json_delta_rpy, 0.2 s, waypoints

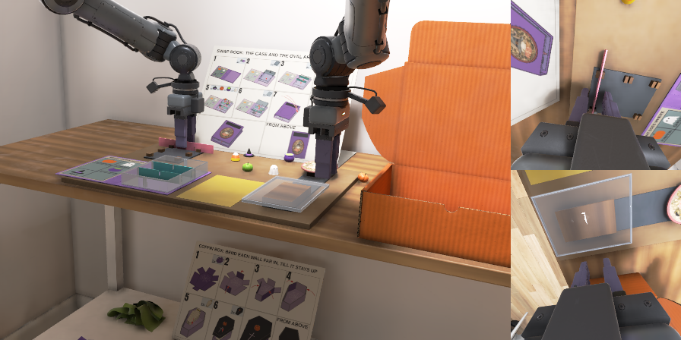R 183 -261 87, 0 0 -100, 100 0 0, 28. L 412 184 39, 0 0 -100, -100 0 0, 28. Base. Camera -810 -559 376, 88 39 -28, 42 -91 3

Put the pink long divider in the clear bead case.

{"right": {"position": {"x": 0.1, "y": -0.1, "z": 0.2}}, "left": {"position": {"x": 0.1, "y": -0.2, "z": 0.1}, "grip": 0.00}, "base": {"forward": -0.3, "left": -0.1, "turn_left": 0.0}}
